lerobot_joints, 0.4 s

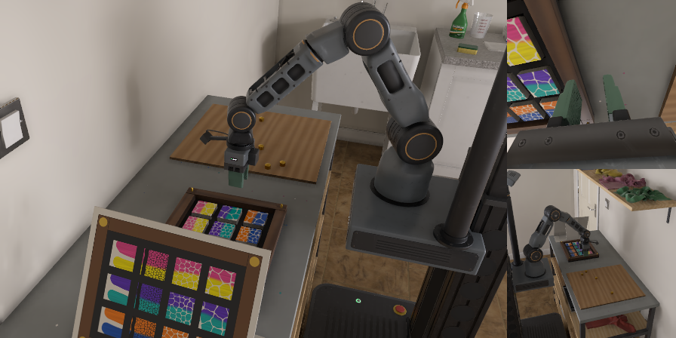R joints -16 27 108 0 44 17, 483 120 74, 2 0 -100, -1 -100 0, 32. Torso joints 489. Base. Camera 220 1071 737, 19 -82 -54, -97 -25 4
{"j1.pos": -15.9, "j2.pos": 26.9, "j3.pos": 108.4, "j4.pos": -0.2, "j5.pos": 43.5, "j6.pos": 16.8, "grip.pos": 34, "t1.pos": 489.3, "forward.pos": 0.0, "left.pos": 0.0, "turn_left.pos": 0.0}

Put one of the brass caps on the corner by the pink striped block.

{"j1.pos": -3.2, "j2.pos": 22.5, "j3.pos": 113.0, "j4.pos": -1.9, "j5.pos": 38.4, "j6.pos": 11.3, "grip.pos": 34, "t1.pos": 489.3, "forward.pos": 0.0, "left.pos": 0.0, "turn_left.pos": 0.0}
